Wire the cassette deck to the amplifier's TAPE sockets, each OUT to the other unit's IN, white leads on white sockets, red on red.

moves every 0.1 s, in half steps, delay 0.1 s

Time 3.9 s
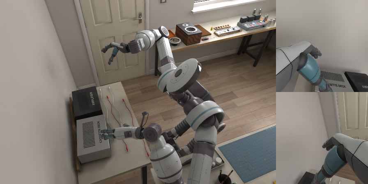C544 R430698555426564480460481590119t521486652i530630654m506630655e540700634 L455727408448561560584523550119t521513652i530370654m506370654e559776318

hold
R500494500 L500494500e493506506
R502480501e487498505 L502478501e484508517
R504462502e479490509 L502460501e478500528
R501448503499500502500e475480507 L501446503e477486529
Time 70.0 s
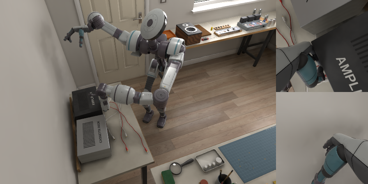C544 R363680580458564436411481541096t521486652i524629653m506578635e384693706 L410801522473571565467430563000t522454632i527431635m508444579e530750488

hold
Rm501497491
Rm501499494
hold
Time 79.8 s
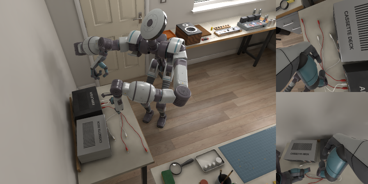C544 R426719512532581451406533492012t524535633i526581635m508554593e362715613 L443766486457571556452430552016t524467633i525416635m508446593e565732476

R624518458522484520500e560400376 L592470410498478499500e583484498
R620518466523486527500e574390379 L592470415498478499500e584478500
R609520478523490533500e588382387 L599470418500478500500e585482503
R595516481521494539500e602370402 L604468418500480500500e581484508
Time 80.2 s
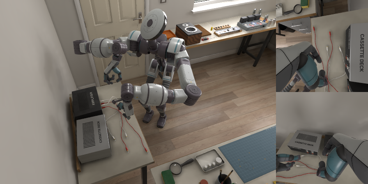C544 R450724503526591468404522486012t524535633i526581635m508554593e373696588 L460760467449571548444430544016t524467633i525416635m508446593e582729475

R570528477520498541500e607380415 L609470420500480500500e586484512
R552544468517502537500e610398424 L610470422500478500500
R529566445514502528500e599418439 L615470427498478499500
R513586423511498515500e574470442 L618472430498478499500
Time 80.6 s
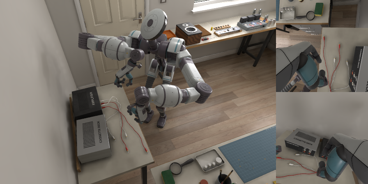C544 R465730499500598482401498486012t524535633i526581635m508554593e394672569 L481754450442571540439429535016t524467633i525416635m508446593e599726477

R499598409507496505500e544524440 L622472436500478500500
R495602407504496500500e525556441 L624474441501478498500
R493602408503496497500e521564444 L626476448501480498500
R495600409503496497500e522566446 L630476454500480500500
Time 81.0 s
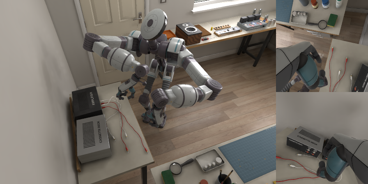C544 R465748482493599489402491484012t524535633i526581635m508554593e406672557 L505748436436571531434429526016t524467633i525416635m508446593e616724482

R496600410503496497500e527570446 L632476458500478500500
R497598408503496497500e530568450 L632476460498478499500
R496598410503496497500e533568451 L629480465501478498500
R495598409502496496500e530580454 L630480470501478498500
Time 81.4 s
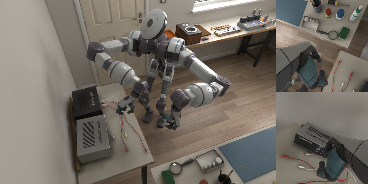C544 R464768464494600493402493482012t524535633i526581635m508554593e412685546 L532743426432571521431429516016t524467633i525416635m508446593e632722489

R496598412502496496500e528588458 L629480476500478500500
R496600412503496497500e536586456 L630482480498478499500
R495596413503496497500e545578460 L630484485500478500500
R496590416501496498500e547572465 L628486488501478498500
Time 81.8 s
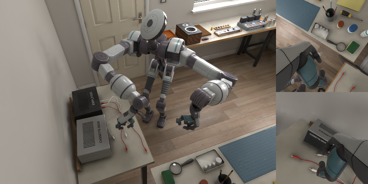C544 R463787446496600497402496479012t524535633i526581635m508554593e420701536 L558739420430571510429430505016t524467633i525416635m508446593e646721498

R496576431501496498500e542564472 L625486491501478498500
R498560447e538552477 L618486493500478500500
R498540469e520534489 L600490494500482500500
R498518484e505514498 L578490496500486500500
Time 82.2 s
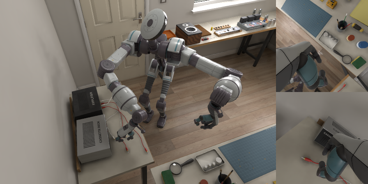C544 R462803432497600500403497477012t524535633i526581635m508554593e430713529 L583737417429571499429430493016t524467633i525416635m508446593e657719507

L542494498501492498500
hold
L498500499
L498502499
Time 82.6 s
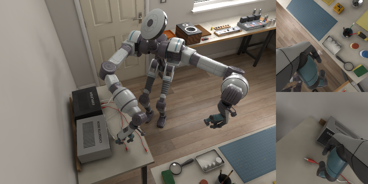C544 R462805430497600499403497477012t524535633i526581635m508554593e431715529 L594735416430571495430430488016t524467633i525416635m508446593e661719510

hold
R502506496500498500500
R504524484501492498500
R506542474501488498500
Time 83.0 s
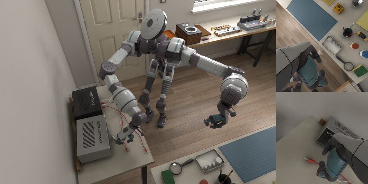C544 R462805430497600499403497476012t524535633i526581635m508554593e431716529 L594735416430571495430430488016t524467633i525416635m508446593e661719510

R505548472500488500500
R505544478500490500500
R503534488e513516495
R502524496
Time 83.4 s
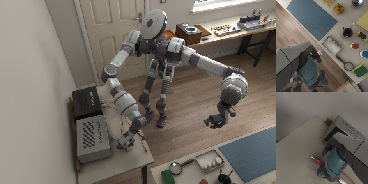C544 R463814425498600500405498469012t524535633i526581635m508554593e434722527 L594736416430571495430430488016t524467633i525416635m508446593e661719510

hold
hold
R500500500
hold
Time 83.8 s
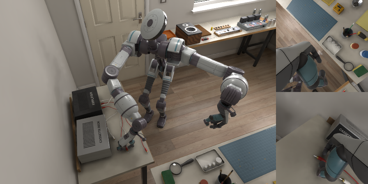C544 R463817424498600499405498468012t524535633i526581635m508554593e435723527 L594735416430571495430430488016t524467633i525416635m508446593e661719510

hold
R500504500
R500506500
R500510500
R500510500
R500510500
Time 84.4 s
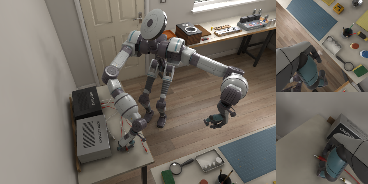C544 R463818424498600499405498468012t524535633i526581635m508554593e436724527 L594735416430571495430430488016t524467633i525416635m508446593e661719510

R500500500
Ri500500501
hold
hold
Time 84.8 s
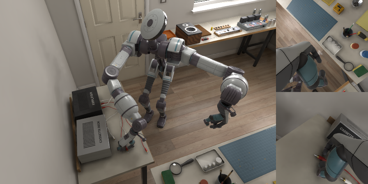C544 R463818425498600499405498468012t524535633i526581635m508554593e435724527 L594735416430571495430430488016t524467633i525416635m508446593e661719510

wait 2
Rt500503500i500497501
R500504500t500505500i500495500
R500504500i500495500
Ri501495500
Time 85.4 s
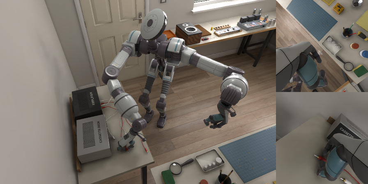C544 R463818424498600499405498468008t524537633i526579635m508554593e435724527 L594735416430571495430430488016t524467633i525416635m508446593e661719510

Ri501496501
Rt500502500i501496501
Rt500503500i500496501
R500502500t500504500i500495500
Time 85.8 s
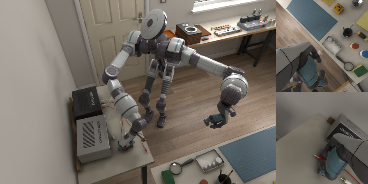C544 R463818424498600499405498468003t524540633i527573635m508554593e435724527 L594735416430571495430430488016t524467633i525416635m508446593e661719510

R500496500t500504500i500495500
R500488500t500503498i500497498m500500499
R500480500t501512493i502490493m500500497
R499476502t503520488i504483488m500499496
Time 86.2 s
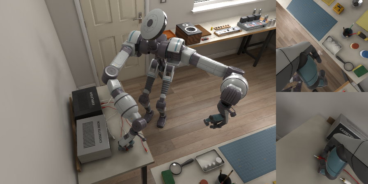C544 R463817424498600499405498468000t524543634i527569636m508554593e435724527 L594735416430571495430430488016t524467633i525416635m508446593e661719510

R500468506499504497500t503521488i504481487m500500496
R500460511498510495500t503521489i504480487m500500496
R499446523496520490500t503520490m500500496e474466511
R498438536495526487500i504479487m500500496e463462517
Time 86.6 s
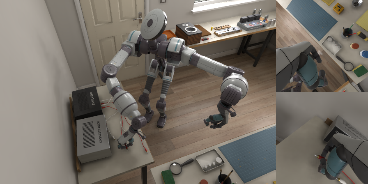C544 R463811426500600498404499471000t524545632i528569635m509554588e433720528 L594735416430571495430430488016t524467633i525416635m508446593e661719510

R495442554494530484500m500500496e449462524
R497458570494532484500
R496470576494534482500m500500496
R497476575496532483500
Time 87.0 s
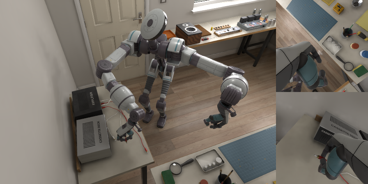C544 R463800435509599492401508490000t524545632i527569635m509554583e423713533 L594735416430571495430430488016t524467633i525416635m508446593e661719510

R499482560496524488500
R499486543499518491500m500502498e470490520
R501494524e488494508
R499498508501504498500
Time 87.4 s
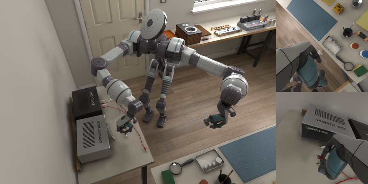C544 R464796447516598486402517507000t524545632i527569635m509555579e413712539 L593735416430571495430430488016t524467633i525416635m508446593e661719510

hold
hold
hold
R502500501
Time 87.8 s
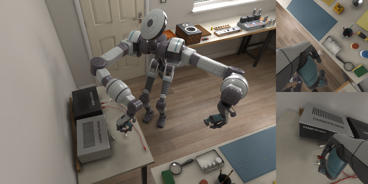C544 R463796448516598486402517509000t524545632i527569635m509556579e412712539 L594735416430571495430430488016t524467633i525416635m508446593e661719510

hold
B500501499
R501500498 B500502498
B499502498
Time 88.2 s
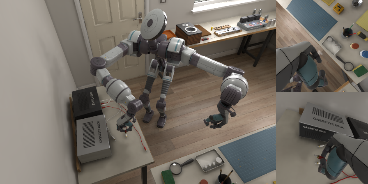C544 R464796449516598486402517509000t524545632i527569635m509556579e412712539 L594735416430571495430430488016t524467633i525416635m508446593e661719510

B499503498
R501500498500498500500 B499503497
B499504496
R502500496500498500500 B499504496
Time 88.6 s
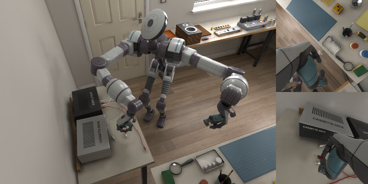C544 R464796449516598486402517509000t524545632i527569635m509556579e413712540 L593735415430571495430430489016t524467633i525416635m508446593e661719509

R503500497 B499505496
R503500497500498500500i505479485 B499506495
R503500497 B499506494
R502500496500498500500 B498506494
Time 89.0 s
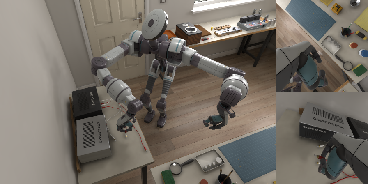C544 R464796448516598486402517509000t524545632i527569635m509556579e414712541 L592735414430571496429430490016t524467633i525416635m508446593e661719507

R502500496500496500500 B498507494
R502500496 B498508493
R504498495500496500500 B498508492
R505500493 B498508492
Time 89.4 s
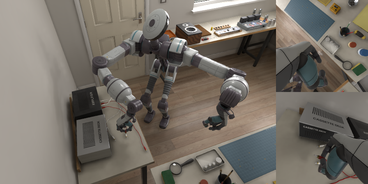C544 R463796449516598486402517509000t524545632i527569635m509556579e415712542 L591735413430571497429430491016t524467633i525416635m508446593e662719504

R504500495500498500500 B498509492
R504500495500496500500 B498510491
R504500495 B498510491
R507500494500496500500 B498510490
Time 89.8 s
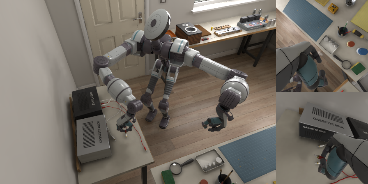C544 R463796449516598486402517509000t524545632i527569635m509556579e418712544 L589735411430571499429430493016t524467633i525416635m508446593e662719501

R507500494500496500500 B497511490
R505500493500496500500t504519491 B497512489
R505500493498496499500 B497512489
R505500493498496499500 B497512489
